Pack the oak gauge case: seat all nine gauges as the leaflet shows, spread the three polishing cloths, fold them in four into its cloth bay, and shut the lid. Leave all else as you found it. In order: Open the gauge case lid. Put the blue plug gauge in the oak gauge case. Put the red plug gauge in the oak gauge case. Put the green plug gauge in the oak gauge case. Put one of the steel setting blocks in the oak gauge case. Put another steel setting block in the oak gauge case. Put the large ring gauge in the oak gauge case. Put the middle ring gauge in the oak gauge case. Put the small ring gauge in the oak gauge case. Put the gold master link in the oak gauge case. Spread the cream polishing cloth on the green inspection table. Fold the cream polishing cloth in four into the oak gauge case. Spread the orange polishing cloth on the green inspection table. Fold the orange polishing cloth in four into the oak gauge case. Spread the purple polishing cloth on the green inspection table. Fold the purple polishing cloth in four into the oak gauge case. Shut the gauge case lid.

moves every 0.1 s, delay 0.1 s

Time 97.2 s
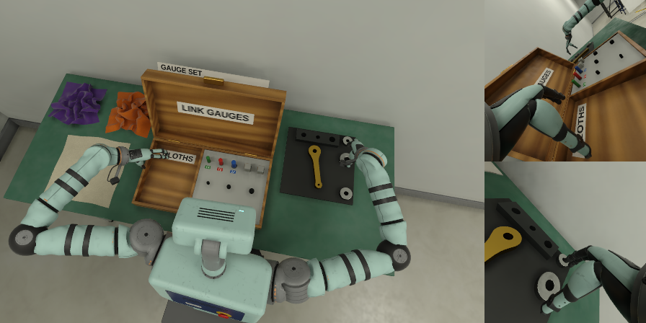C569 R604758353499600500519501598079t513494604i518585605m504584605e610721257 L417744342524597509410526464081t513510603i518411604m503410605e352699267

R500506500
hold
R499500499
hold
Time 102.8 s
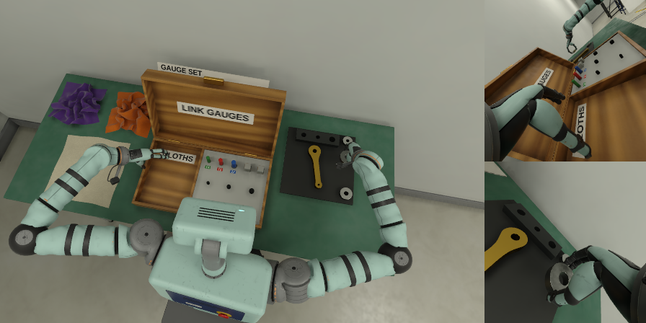C569 R599757350500600500519500598049t513508605i518569605m503570605e610719255 L417744342524597509410526464081t513510603i518411604m503410605e352699267

R459493480
R458495480
R458495480
R458494480
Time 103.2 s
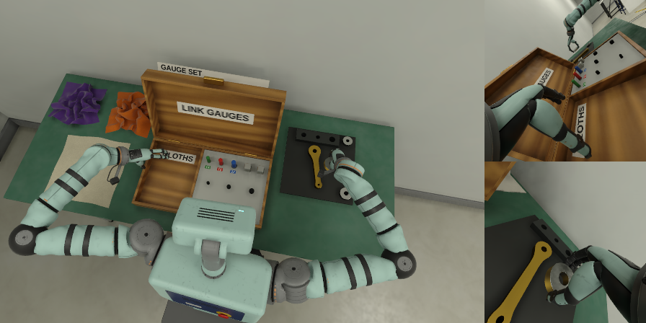C569 R582754342500600500519499598049t513508605i518569605m503570605e610716252 L417744342524597509410526464081t513510603i518411604m503410605e352699267

R459495480
R458495480
R458495479
R458494480
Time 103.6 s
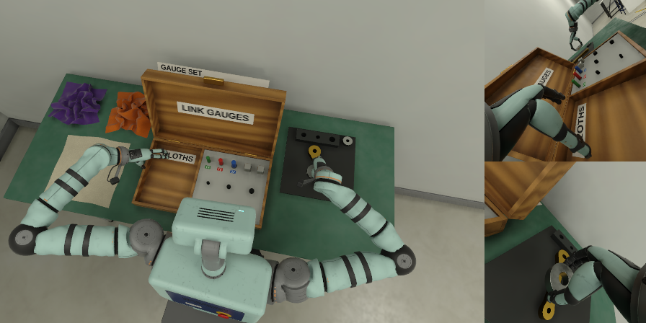C569 R563753333500600500519499598049t513508605i518569605m503570605e610714255 L417744342524597509410526464081t513510603i518411604m503410605e352699267

R458495480
R458495480
R459495481
R462496485499500500500e484516543
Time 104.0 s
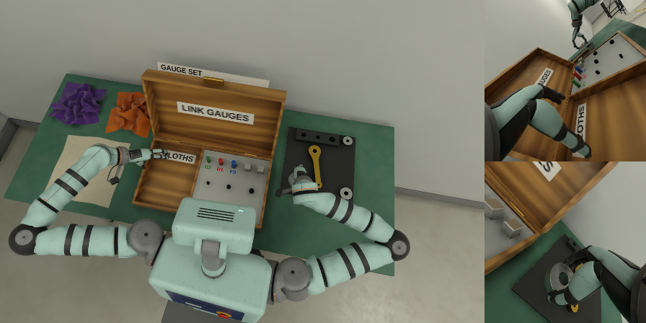C569 R545751325500600501519499598049t513508605i518569605m503570605e606713266 L417744342524597509410526464081t513510603i518411604m503410605e352699267

R466497489e474557556
R467498493e463568558
R462499496
R455499497e467476538
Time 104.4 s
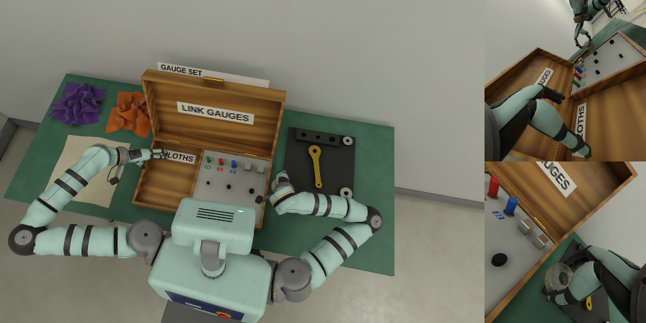C569 R530751320500600500519500598049t513508605i518569605m503570605e595730287 L417744342524597509410525464081t513510603i518411604m503410605e352699267

R454499496e466461532
R459501496e467464525
R472505497e476477515
R485507498e487491508
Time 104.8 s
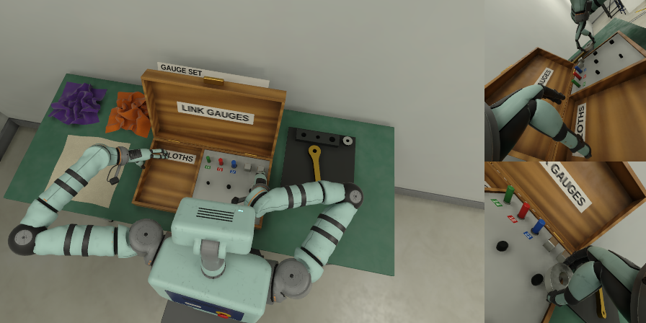C569 R511752319501600500519500598049t513508605i518569605m503570605e580715302 L417744342524597509410526464081t513510603i518411604m503410605e352699267

R495507498e496498503
R500505499
hold
hold
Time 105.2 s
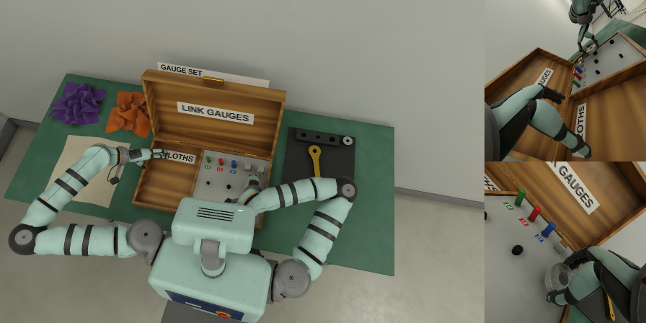C569 R507755319500600500519500598049t513508605i518569605m503570605e576713304 L417744342524597509410526464081t513510603i518411604m503410605e352699267

R500499498
hold
R500500499
R500500499499500499500
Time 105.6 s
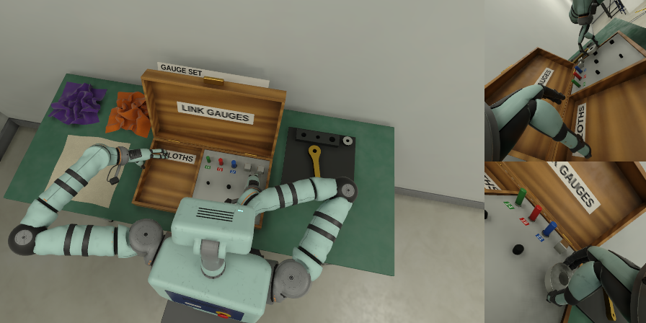C569 R507756319500600500519500598049t513508605i518569605m503570605e576713304 L417744342524597509410526464081t513510603i518411604m503410605e352699267

R500501498
R500502498499500499500
R500503498499500499500
R500503499499500499500
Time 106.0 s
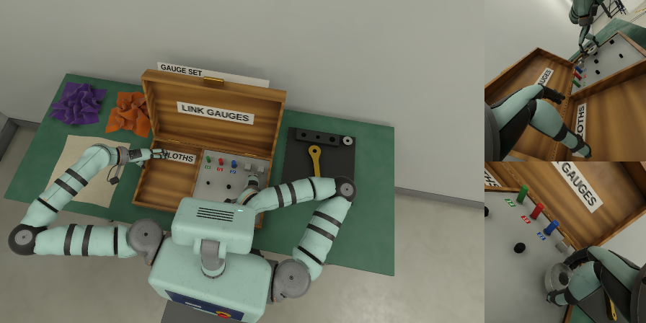C569 R506757319502600498519501598049t513508605i518569605m503570605e575713304 L417744342524597509410526464081t513510603i518411604m503410605e352699267

R500503499t501530494i499481497m501490499
R501503499
R501502498
R500501498
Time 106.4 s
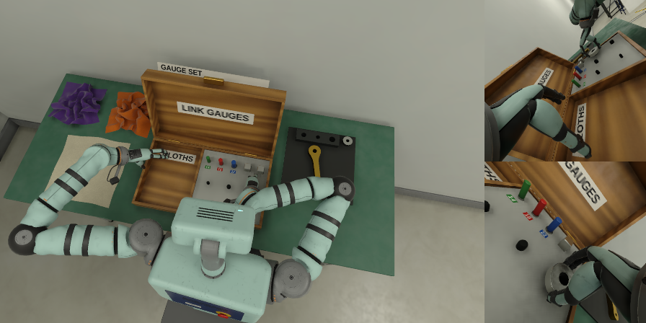C569 R506760319503600497519502598049t512508605i518569605m503570606e575715305 L417744342524597509410526464081t513510603i518411604m503410605e352699267

R500500499
R501499499
hold
hold
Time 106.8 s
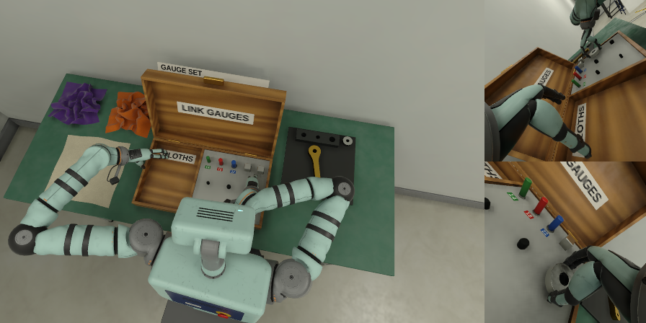C569 R506761319503600497519502598049t512508605i517569605m503570606e575716305 L417744342524597509410526464081t513510603i518411604m503410605e352699267

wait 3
R501498498
hold
hold
R501499499
R501501499
R501502498
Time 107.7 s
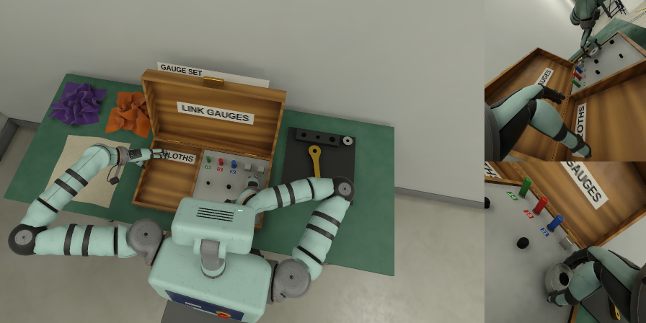C569 R507761319503600497519502598049t512508605i517569605m503570606e575716305 L417744342524597509410526464081t513510603i518411604m503410605e352699267

R500502498t503530494m501489498
hold
hold
R501501499
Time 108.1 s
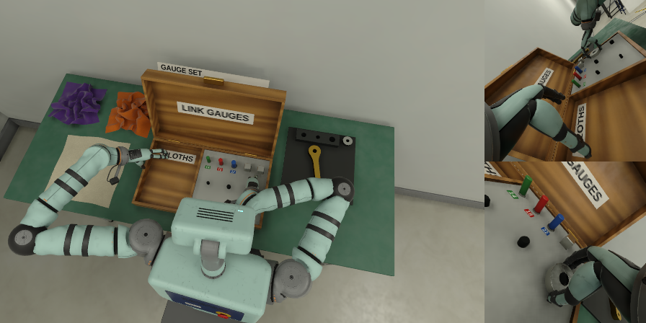C569 R507762319503600498519502598049t512508605i517569605m503570606e575716305 L417744342524597509410526464081t513510603i518411604m503410605e352699267

hold
R500501498
hold
Rt502523496i500486498m501492498
R501500498t501508500i500495500m500497500
R500498498t500499500i500501500m500501500
R500497499t500499500i500501500m500501500
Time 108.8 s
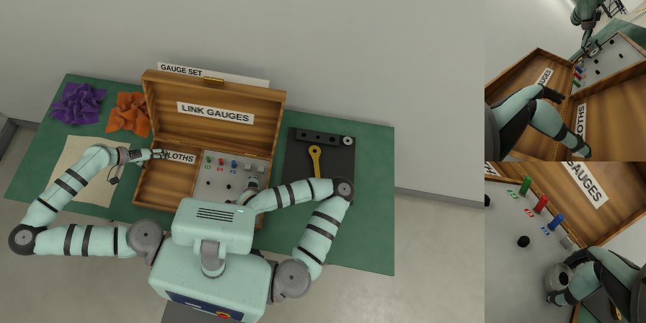C569 R507762319503600498519501598051t513507605i518570605m504571605e575716305 L417744342524597509410526464081t513510603i518411604m503410605e352699267

Rt499499500i500502500m500502500
R501498498500500500500t500498500i500502500m500502500
Rt500494500i500505500m500505500
Rt500493500i500508500m500507500
